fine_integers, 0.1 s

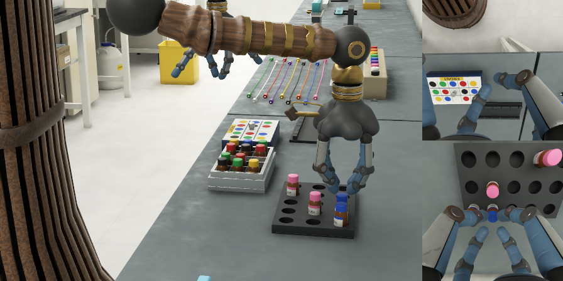R 741 -327 91, 0 0 -100, 75 66 0, 30, tips 0 -24 178, 24 0 179, 0 25 179, -24 0 179. L 398 320 174, 1 0 -100, -65 76 0, 12, tips 0 16 179, 146 0 158, 0 -16 179, -146 0 158. Camera 676 -1697 625, -14 94 -31, 99 14 -2
74128,-32684,9105,12915,28633,-18,2951,0,-2445,17850,2444,2,17856,-22,2465,17873,-2400,-27,17862,39789,32026,17366,-10855,29418,-8,1193,0,1573,17865,14588,2,15765,-25,-1580,17891,-14586,0,15760

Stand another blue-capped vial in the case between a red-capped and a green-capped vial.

74040,-32731,8434,13167,28524,-32,2971,0,-2456,17851,2505,2,17854,-22,2507,17869,-2409,-28,17858,39812,32021,17360,-10851,29423,-16,1173,0,1570,17823,14580,1,15774,-25,-1627,17884,-14562,1,15795
